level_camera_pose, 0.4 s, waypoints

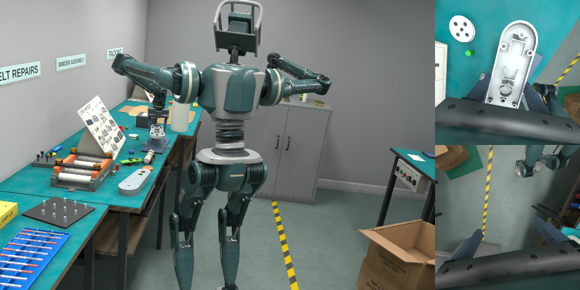R 324 332 2080, 0 100 0, -92 0 -38, 110. L -265 566 1962, 0 100 0, 98 0 18, 69. Base. Camera 644, 4 30 95, 99 -12 0
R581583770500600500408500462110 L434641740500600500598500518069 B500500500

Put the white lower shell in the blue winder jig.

L436645731500600500600499498060
